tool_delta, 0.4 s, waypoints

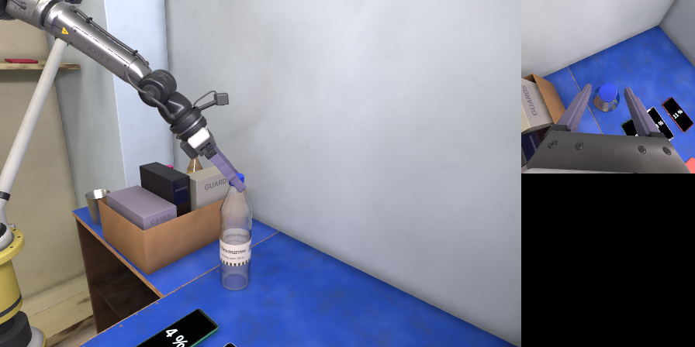R -41 250 631, 60 78 14, 23 0 -97, 62. Camera 518, 1 35 94, 100 -4 0

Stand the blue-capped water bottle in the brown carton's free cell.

R500500508500500500500
